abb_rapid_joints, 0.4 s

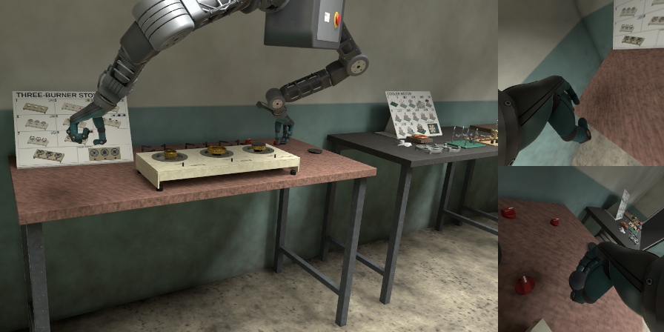R joints -38 49 -9 114 5 -90 136, 202 -471 82, 0 0 -100, -21 -98 0, 41, tips 15 17 124, 24 73 125, 6 74 125, -10 42 56. L joints 28 70 -62 106 21 -53 82, 486 399 177, 0 -1 -100, -92 -39 0, 18, tips 17 -24 106, 17 -71 107, 6 -43 74, -10 -40 66. Torso joints 588. Base. Camera -439 1311 490, 39 -88 -27, -90 -42 6
T_ROB_R: MoveAbsJ [-38.4,49.1,-9.4,114.4,4.5,-89.7,135.9], vmax, fine, tool0;
T_ROB_R: g_MoveTo 41.1;
T_ROB_R: Set_thumb [14.7,17.1,124.4];
T_ROB_R: Set_index [23.8,72.5,125.4];
T_ROB_R: Set_middle [6.4,73.9,125.1];
T_ROB_R: Set_ring [-9.8,42.2,56.0];
T_ROB_L: MoveAbsJ [28.0,70.1,-62.1,106.3,21.0,-52.6,81.8], vmax, fine, tool0;
T_ROB_L: g_MoveTo 18.4;
T_ROB_L: Set_thumb [16.7,-23.6,106.3];
T_ROB_L: Set_index [17.2,-70.7,107.1];
T_ROB_L: Set_middle [6.0,-43.4,74.2];
T_ROB_L: Set_ring [-9.8,-40.2,65.8];
Set_torso [588.4];
Set_base [0.0,0.0,0.0];

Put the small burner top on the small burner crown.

T_ROB_R: MoveAbsJ [-39.3,54.7,-11.6,127.2,2.3,-94.7,130.9], vmax, fine, tool0;
T_ROB_R: g_MoveTo 26.3;
T_ROB_R: Set_thumb [16.3,32.2,121.4];
T_ROB_R: Set_index [22.8,65.1,123.6];
T_ROB_R: Set_middle [6.3,66.3,123.2];
T_ROB_R: Set_ring [-9.8,42.3,55.9];
T_ROB_L: MoveAbsJ [28.0,70.1,-62.1,106.3,21.0,-52.7,81.8], vmax, fine, tool0;
T_ROB_L: g_MoveTo 18.6;
T_ROB_L: Set_thumb [16.7,-23.5,106.3];
T_ROB_L: Set_index [17.2,-70.8,107.2];
T_ROB_L: Set_middle [6.2,-43.2,73.5];
T_ROB_L: Set_ring [-9.8,-40.2,65.9];
Set_base [-0.1,0.0,0.0];
